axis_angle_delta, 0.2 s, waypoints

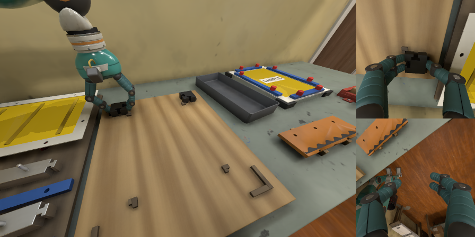R 333 -431 200, -1 0 -100, 1 -100 0, 59, tips 0 -39 146, 12 38 147, -12 38 147. L 436 247 43, 1 -4 -100, -50 86 -4, 38, tips 0 28 145, 12 -28 146, -12 -28 146. Base. Head 12 41. Camera 191 17 247, 74 15 -66, 20 -98 0

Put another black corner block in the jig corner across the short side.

right position: 0.0 0.0 0.0; gripper: 6.0; thumb: 0.0 -0.1 0.0; index: 0.0 0.1 0.0; middle: 0.0 0.1 0.0
left position: 0.0 0.0 0.0; gripper: 4.0; thumb: 0.0 0.2 0.0; index: 0.0 -0.2 0.0; middle: 0.0 -0.2 0.0
base: 0.0 0.0 0.0
head: 0.0 -0.1
